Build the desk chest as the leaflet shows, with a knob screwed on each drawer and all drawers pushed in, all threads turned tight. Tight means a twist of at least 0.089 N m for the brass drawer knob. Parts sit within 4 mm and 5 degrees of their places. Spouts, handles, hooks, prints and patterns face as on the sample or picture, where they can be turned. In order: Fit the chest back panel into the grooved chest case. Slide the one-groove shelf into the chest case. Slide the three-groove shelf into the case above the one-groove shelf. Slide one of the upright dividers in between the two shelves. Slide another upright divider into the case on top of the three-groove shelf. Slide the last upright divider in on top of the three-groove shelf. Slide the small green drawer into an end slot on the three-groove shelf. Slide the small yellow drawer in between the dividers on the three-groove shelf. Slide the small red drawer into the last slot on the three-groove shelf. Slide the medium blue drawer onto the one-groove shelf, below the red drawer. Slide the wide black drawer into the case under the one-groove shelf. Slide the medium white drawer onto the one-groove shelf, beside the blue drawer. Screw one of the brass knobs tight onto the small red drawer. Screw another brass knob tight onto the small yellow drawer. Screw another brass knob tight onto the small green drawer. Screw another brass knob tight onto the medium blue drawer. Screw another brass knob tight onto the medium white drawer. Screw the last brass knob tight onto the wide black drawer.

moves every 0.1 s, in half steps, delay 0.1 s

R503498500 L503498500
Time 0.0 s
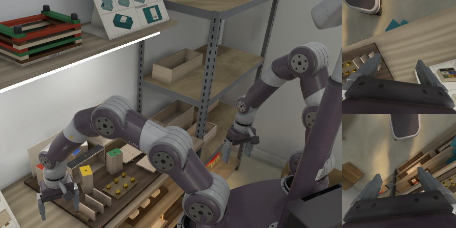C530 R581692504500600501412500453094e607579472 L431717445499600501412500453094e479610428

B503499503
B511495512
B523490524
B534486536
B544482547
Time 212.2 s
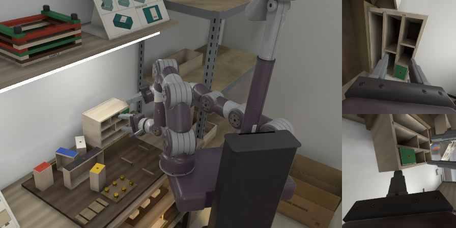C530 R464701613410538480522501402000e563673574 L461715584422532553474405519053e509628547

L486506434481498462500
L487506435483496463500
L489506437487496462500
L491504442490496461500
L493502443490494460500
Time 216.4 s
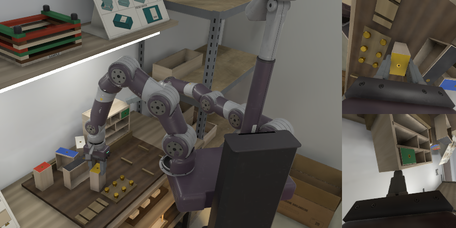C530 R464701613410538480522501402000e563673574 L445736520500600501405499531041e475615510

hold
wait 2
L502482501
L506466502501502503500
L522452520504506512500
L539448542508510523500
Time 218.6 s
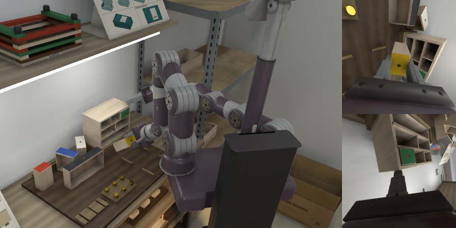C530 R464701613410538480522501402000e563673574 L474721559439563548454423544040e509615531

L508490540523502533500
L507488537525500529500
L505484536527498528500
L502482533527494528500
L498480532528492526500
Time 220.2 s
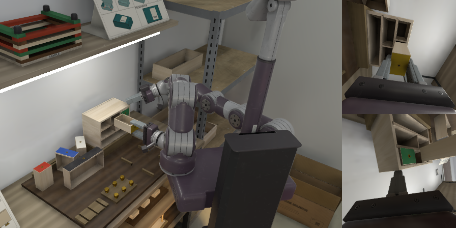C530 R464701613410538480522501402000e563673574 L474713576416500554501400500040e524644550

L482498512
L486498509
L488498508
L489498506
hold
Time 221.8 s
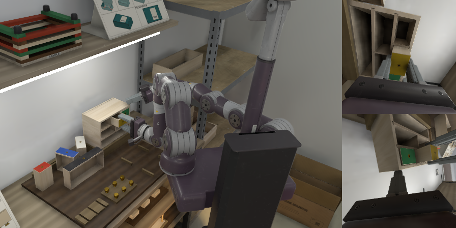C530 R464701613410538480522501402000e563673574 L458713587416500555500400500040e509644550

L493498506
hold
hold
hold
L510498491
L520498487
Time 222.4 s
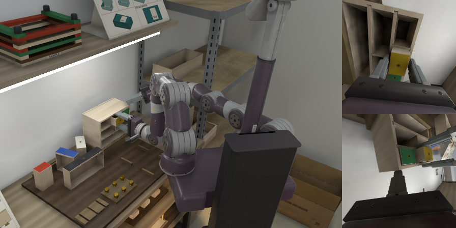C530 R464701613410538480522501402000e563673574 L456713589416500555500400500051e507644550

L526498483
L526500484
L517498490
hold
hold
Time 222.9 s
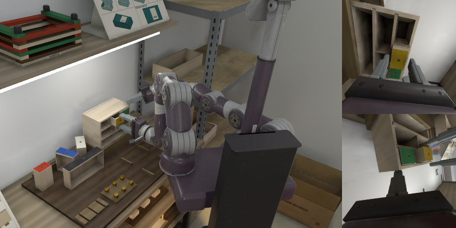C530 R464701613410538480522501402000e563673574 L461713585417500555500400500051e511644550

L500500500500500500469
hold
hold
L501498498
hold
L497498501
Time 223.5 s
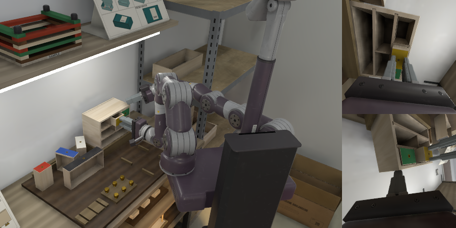C530 R464701613410538480522501402000e563673574 L461713585417500555500400500020e511644550

L494500504
L488500508
L483498510
L480498513
L480498513
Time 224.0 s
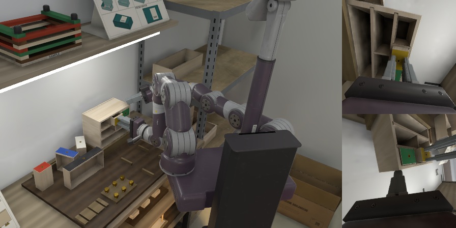C530 R464701613410538480522501402000e563673574 L458713587416500555500400500020e509644550

L482498512
L488498508
L504498495
L519494480496500499533
L503478454487498488500
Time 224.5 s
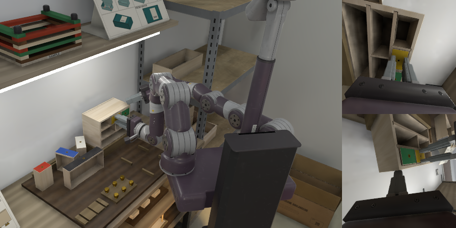C530 R464701613410538480522501402000e563673574 L455713589417500555500400501021e506644550

L476464432478496478500
L455458419474496472500
L451462418475494471500
L452468420476494469500
L454474426479494466500
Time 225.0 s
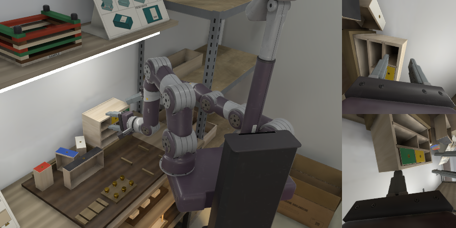C530 R464701612410538480522501402000e563673574 L447704571418527550479404519053e502623534

L453480429482494465500
L452488431484494464500
L450496432485494462500
L446504435488494461500
L442512436482492465500
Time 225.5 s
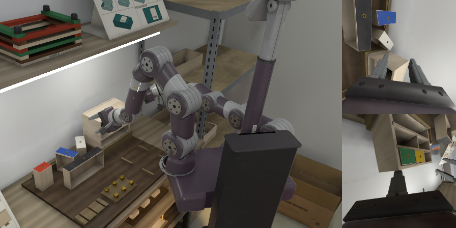C530 R464701612410538480522501402000e563673574 L434701554430559541449419530053e500606513

L440522435473492470500
L438530439471494471500
L435536442473494472500
L433544447473496470500
Re497504501 L430550448474500468500e411536507
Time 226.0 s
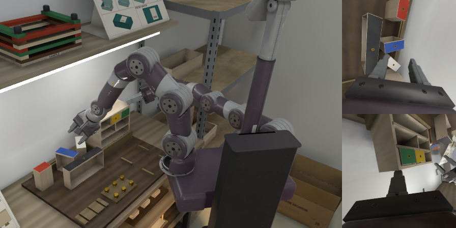C530 R464701613410538480522501402000e563673574 L417709538449583522428444542053e490606508

L430552448473502470500
L435552452471502475500
L447542459467498485500
L457530468462496491500
L464522472458496496500
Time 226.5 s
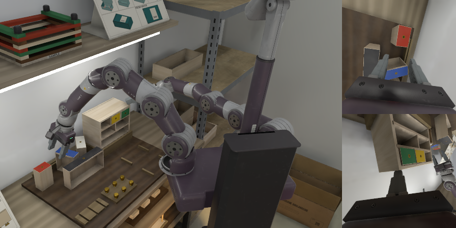C530 R464701613410538480522501402000e563673574 L401721526469595498418475552053e470618510

L465518475460496499500
L467518476460494497500
L470516477463494496500
L478512485470496499500
L488508493480498501500
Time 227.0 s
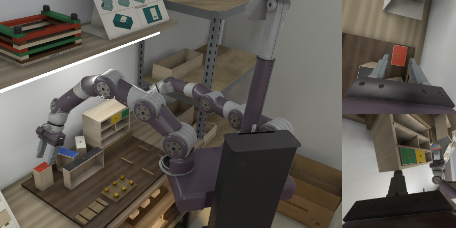C530 R464701613410538480522501402000e563673574 L392726518475590464415497553053e461632518

L496504499
hold
L502500501500500500500
hold
hold
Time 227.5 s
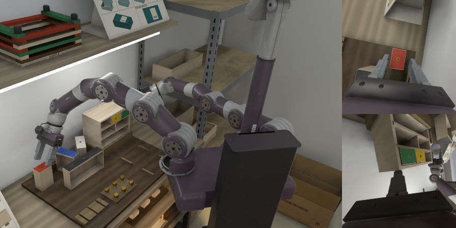C530 R464701613410538480522501402000e563673574 L391727517475588459415500552053e459637520

L502510501
L503520497
L499528491
L496530488
L494528487
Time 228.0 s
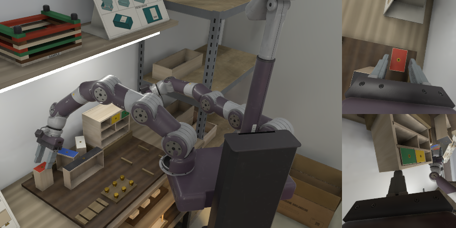C530 R464701613410538480522501402000e563673574 L391731516475588459415500552053e458639520

L494522487
L497512490
hold
L502498501
L502498501499502502460
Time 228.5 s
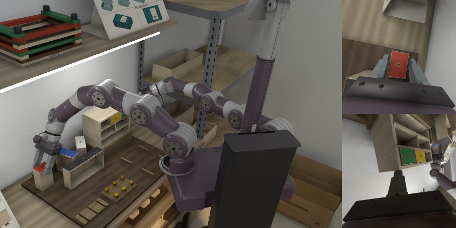C530 R464701613410538480522501402000e563673574 L389736514475588459415500552053e457643519

L502498501499500502460
L503498499500500500460
L503498499500500500490
L501498498500500500490
L502498501500500500490
hold
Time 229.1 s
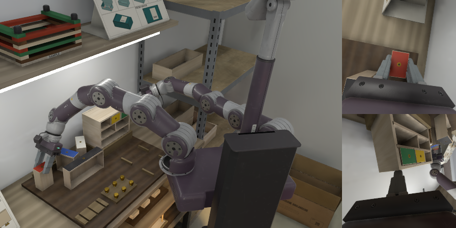C530 R464701613410538480522501402000e563673574 L390736514474587459415500553041e457643519

L503498499
hold
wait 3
L502482501
L500466500504500501500
L498458495514502503500
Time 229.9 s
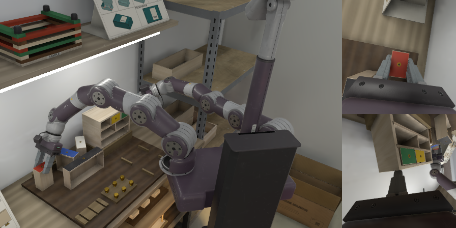C530 R464701613410538480522501402000e563673574 L390735515474587459415500553041e457642519

L494462487526504506500
L493462484535504510500
L493464484537504510500
L497464486536504512500
L500462489537506515500
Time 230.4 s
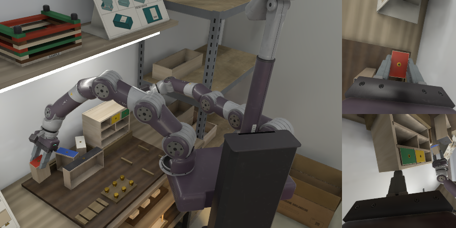C530 R464701613410538480522501402000e563673574 L388725512467592480417482553041e461629510

L506456490534506518500
L514446486530504523500
L527438485520502530500
L542432487512500535500
L564434497507498535500
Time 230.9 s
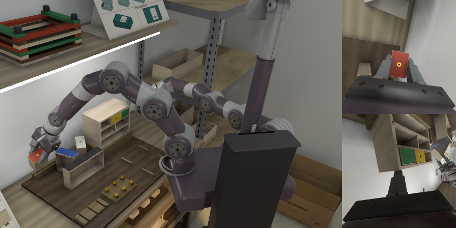C530 R464701613410538480522501402000e563673574 L389712508449586506426453548041e471615499

L579438508510496534500
L583450518515488527500
L582464526519480523500
L582474531518474520500
L583480535513472520500
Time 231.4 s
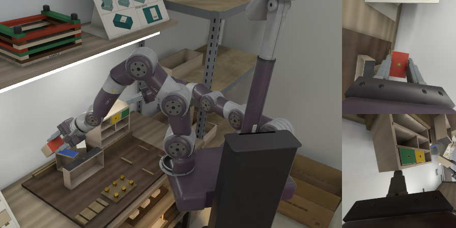C530 R464701612410538480522501402000e563673574 L408698510426567507439429535041e491602499

L589486542512474524500
L593490548513480527500
L594496555517488526500e532518545
L591504562521494528500
L586512569526500528500
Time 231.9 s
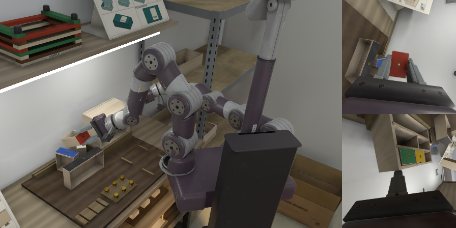C530 R464701613410538480522501402000e563673574 L432694520413549498451414514041e503601508

L580516575527506528500
L575524582528510526500
L573532585524512527500
L566540587512510529500
L559546588500508528500
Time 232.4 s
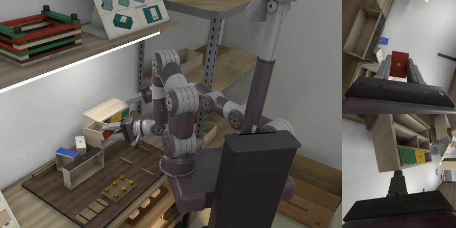C530 R464701612410538480522501402000e563673574 L452699538404525509475403495041e510615531

L549552587493500527500
L542554579492494525500
L530546559494492519500
L519530538497494512500
L508516518
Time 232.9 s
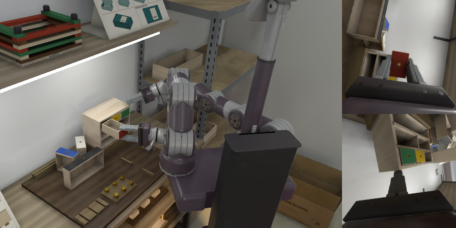C530 R464701613410538480522501402000e563672574 L464711558400501506499400500041e523641554

L502506505499500502500
hold
hold
L493500508
L484500513500502500500
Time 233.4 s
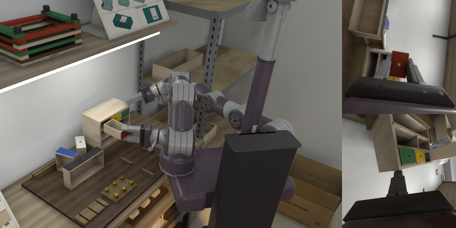C530 R464701613410538480522501402000e563672574 L465713560400499505501400501041e524644556

L482500512
L485498511
L490498509
L491498507
Le494498487
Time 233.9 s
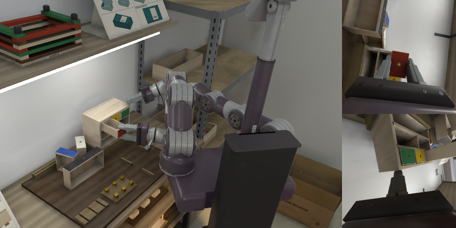C530 R464701613410538480522501402000e563672574 L461713563400499505501400501041e520645556

hold
hold
hold
L491500507
L479500515
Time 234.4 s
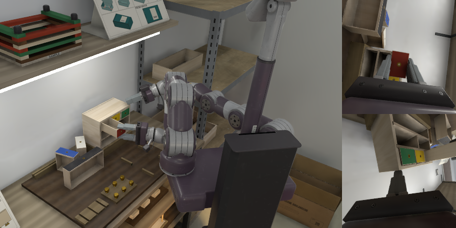C530 R464701613410538480522501402000e563672574 L460713563400499505501400501041e520644555

L467498523
L459498527
L457498528
L460498525
L470498520
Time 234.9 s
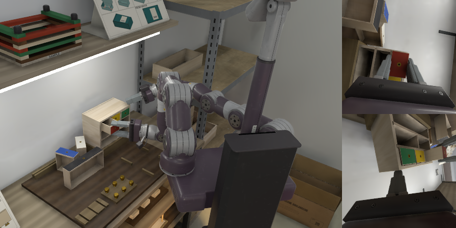C530 R464701613410538480522501402000e563672574 L451713569400499505501400501041e512645556

L482498512500500500511
L493498506
hold
hold
L503500497
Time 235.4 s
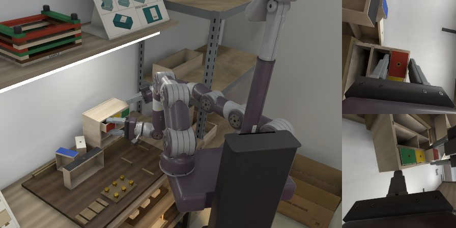C530 R464701613410538480522501402000e563672574 L447713573400499505501400501052e509646556

L512500492
L523498486
L529498481
L529498481
L518498488
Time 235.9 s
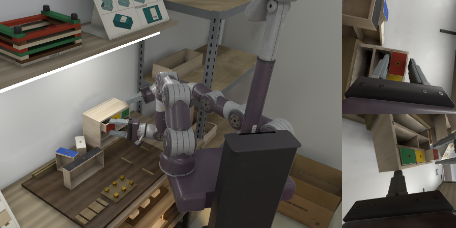C530 R464701613410538480522501402000e563672574 L451713570400499505501400501052e512645556

L508498497
hold
L500500500500500500469
hold
hold
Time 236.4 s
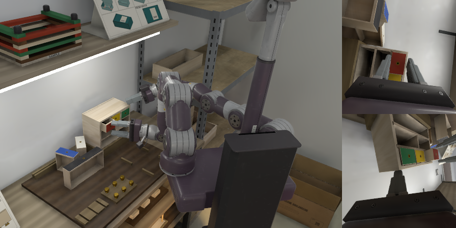C530 R464701613410538480522501402000e563672574 L453713569400499505501400501028e513645556

L501498498
hold
L497498501
L494500504
L488500508
L482498512
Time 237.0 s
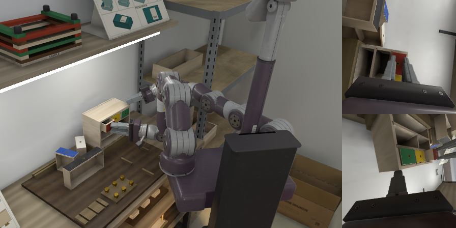C530 R464701613410538480522501402000e563672574 L452713569400499505501400501021e513645556

L480498513
L478498511
L480498511
L487498510
L506498496
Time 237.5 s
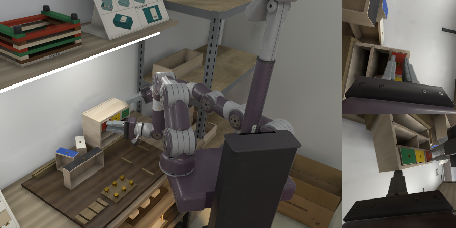C530 R464701613410538480522501402000e563672574 L446713573400499505501400501021e509646556

L521498480503502497533
L507500460510504487500
L484500444517504474500
L469502438520504467500
L470502441520502465500
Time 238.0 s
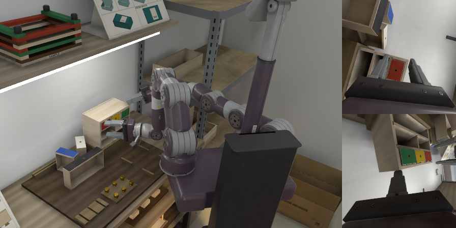C530 R464701613410538480522501402000e563672574 L446713564401510508489401493054e508640552

L473504448520500465500
L477502454522498466500
L479502461522496466500
L479502466524496467500
L479504472523494468500
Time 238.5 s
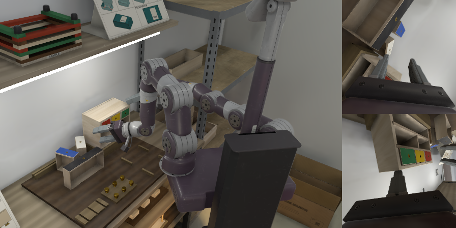C530 R464701613410538480522501402000e563672574 L438714553408538513460412473054e499625537

L482504475523492468500
L485504479522492468500
L485502483524492467500
L484502485524492467500
L486502488523492468500
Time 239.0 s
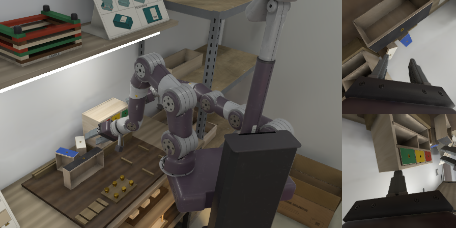C530 R464701613410538480522501402000e563672574 L433716547422560518440435453054e495616523

L488504493525492469500
L487504495525492469500
L487504495523490468500
L485504494520488467500
L481506494513484468500
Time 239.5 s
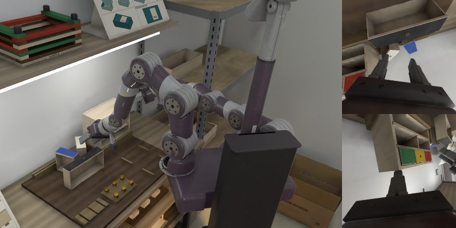C530 R464701613410538480522501402000e563673574 L429717546439574528430466437054e492612514

L478506496508480469500
L479506498504480474500
L482506497500484478500
L486504499499486482500e470498511
L486504499499486482500e453486520
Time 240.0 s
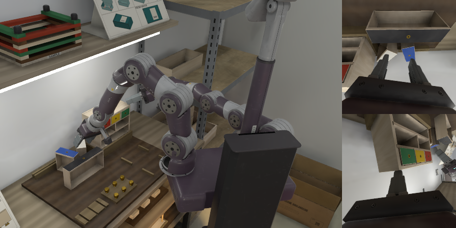C530 R464701613410538480522501402000e563672574 L423719545454586523435486425054e487613512

L486506499499486482500e451486521
L486510499499486482500e462500515
L484506498498486484500
L479506498496482479500
L473508498493478474500
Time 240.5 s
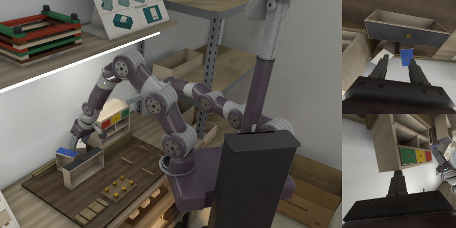C530 R464701613410538480522501402000e563672574 L419722545467593516444495417054e478612516

L469510496492476471500
L467512496490476470500
L468514494490476470500
L471512493492478471500
L479510494494482476500
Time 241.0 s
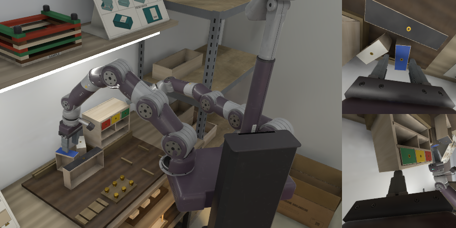C530 R464701613410538480522501402000e563673574 L411725544491600505462501407054e467622519

L487506495495488485500
L493502495498494495500
hold
L503498499500500500500
hold
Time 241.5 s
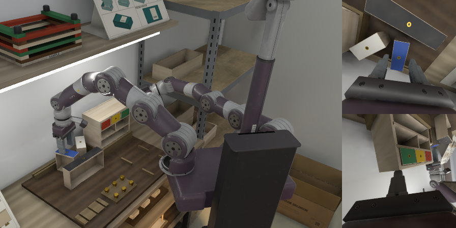C530 R464701613410538480522501402000e563673574 L408727543501600502470502405054e462630519

hold
L500510500499500502500
L502522501
L502532501
L502534501
L502532501
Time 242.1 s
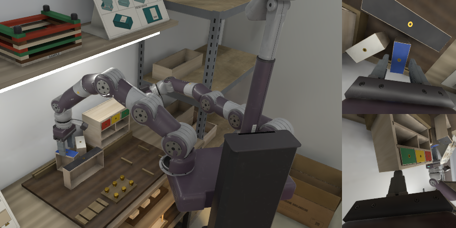C530 R464701613410538480522501402000e563673574 L408731543500600501470501405054e461632520

L502526501501498503500
L501514498
hold
L503498499
L502498501500500500460
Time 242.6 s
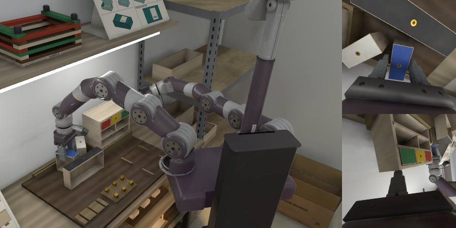C530 R464701613410538480522501402000e563673574 L408737543499600502470501404054e459636521

L502498501500500500460
L503498499500500500460
L503498499500500500490
L501498498500500500490
L501498498500500500490
hold
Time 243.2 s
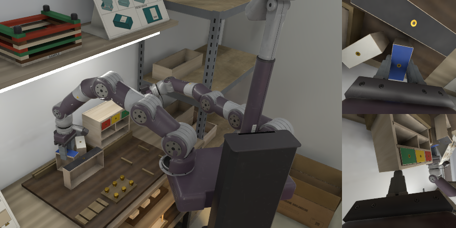C530 R464701613410538480522501402000e563673574 L408737543499600502470501404040e459636521

hold
L502498501
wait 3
L501482496
L499464491
L497456469500502504500
